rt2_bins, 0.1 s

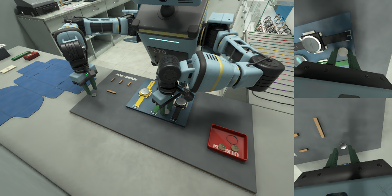R 551 -235 49, 0 1 -100, 100 0 0, 32. L 514 148 36, 0 0 -100, 91 -42 0, 31. Base. Camera 869 262 493, -61 -35 -71, -45 89 -5

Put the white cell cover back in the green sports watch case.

0 128 128 128 128 128 128 180 128 128 129 128 128 128 188 128 128 128
